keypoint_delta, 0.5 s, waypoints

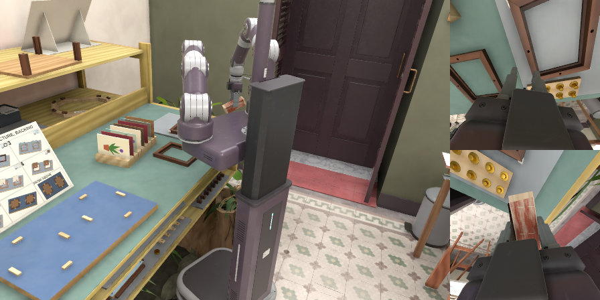R 89 619 1752, 0 100 1, -26 -1 96, 49. L -136 703 1605, 1 100 -2, 73 0 68, 33. Base. Camera 786, 3 46 89, 100 -6 0

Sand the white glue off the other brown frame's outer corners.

R500500500498500509503500493 L507511516479501515523501488 B500500500
